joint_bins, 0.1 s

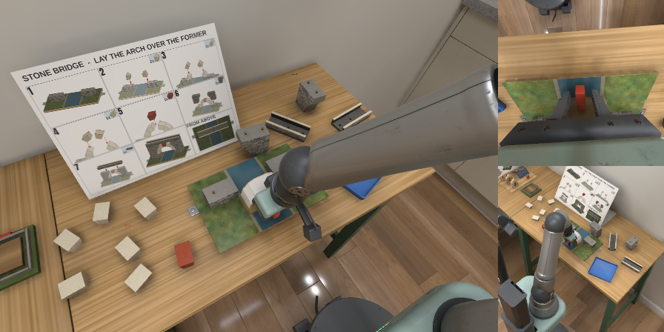R joints -19 22 10 124 -22 25 45, 448 194 36, 21 1 -98, -3 100 0, 40. Torso joints 458. Camera 247 386 598, 48 -29 -82, -48 -88 3

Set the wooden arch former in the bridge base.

128 128 128 128 128 128 128 0 128
